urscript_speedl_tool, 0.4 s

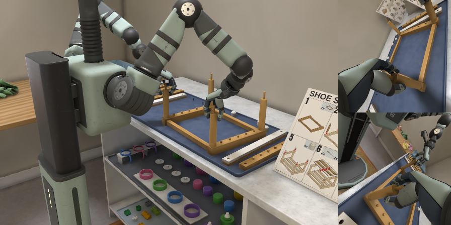R 150 479 1132, 0 100 0, -68 0 73, 28, tips 12 19 104, 21 61 106, 5 60 105, -8 33 52. L -25 478 1405, 0 100 1, -100 0 -4, 29, tips 13 -19 104, 20 -60 106, 6 -60 105, -8 -34 55. Base. Camera 634, -1 38 93, 100 2 0

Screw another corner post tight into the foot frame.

speedl(in_tool([-0.001, 0.001, -0.004, 0.02, 0.00, -2.08]), a=5) # right
rq_move(162) # right
set_thumb([0.000, 0.000, 0.000]) # right
set_index([-0.003, 0.000, 0.000]) # right
set_middle([0.000, 0.003, 0.000]) # right
set_ring([0.000, -0.001, 0.003]) # right
speedl(in_tool([0.000, 0.000, 0.000, 0.00, 0.00, 0.00]), a=5) # left
rq_move(163) # left
set_thumb([0.000, 0.000, 0.000]) # left
set_index([0.000, 0.000, 0.000]) # left
set_middle([0.000, 0.000, 0.000]) # left
set_ring([0.000, 0.000, 0.000]) # left
set_base([0.000, 0.000, 0.000])
